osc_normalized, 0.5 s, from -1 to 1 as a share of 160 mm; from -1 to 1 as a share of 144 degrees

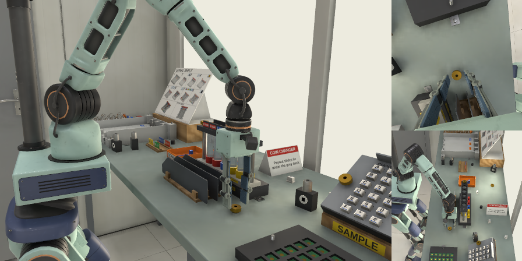R 390 -253 42, 0 0 -100, -100 -8 0, 44. Base. Camera -27 -887 383, 42 88 -21, 90 -43 0

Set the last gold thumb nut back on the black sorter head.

[-0.003, 0.000, -0.056, -0.001, 0.001, 0.000, 0.36, 0.000, 0.000, 0.000]
